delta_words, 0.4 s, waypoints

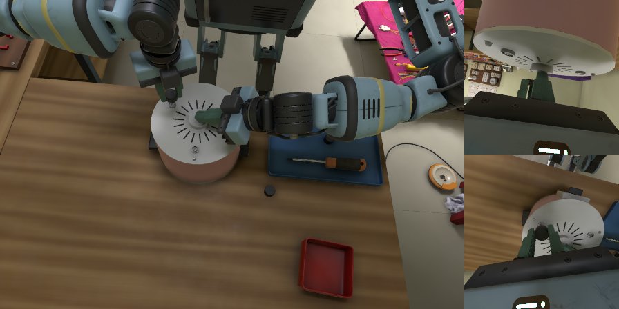R -95 553 380, 0 100 0, 93 0 37, 25. L -26 570 334, -80 54 25, -31 -2 -95, 0. Base. Camera 730, 6 92 40, 100 -7 0

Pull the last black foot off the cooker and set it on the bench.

R left 1 up 5 near 2 tipaway 0 close 25 L right 2 down 17 away 1 tipright 2 open 1 B500500500
